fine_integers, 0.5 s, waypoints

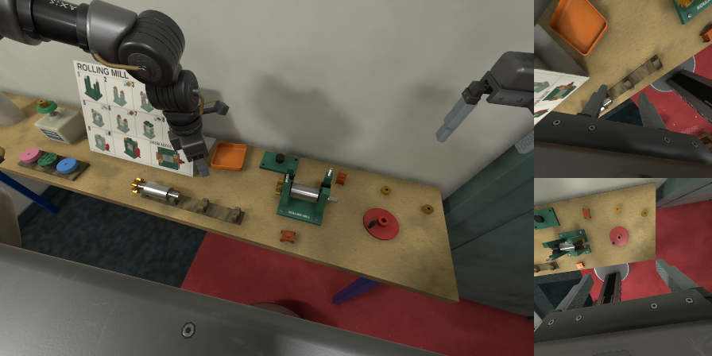R 453 -269 1228, 0 0 -100, 0 -100 0, 110. L 450 260 1034, 0 -1 -100, -82 -57 0, 55. Base. Head 12 54. Camera 121 15 1484, 57 12 -81, 21 -98 0
45343,-26949,122752,-31399,15,6,11000,45028,25960,103386,27755,-14607,118,5484,0,0,0,2147,9456

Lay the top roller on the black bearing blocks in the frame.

45361,-26904,122759,-31412,12,4,11000,42190,41045,99496,22264,-22154,-24,6184,-2,0,-2,2144,9456
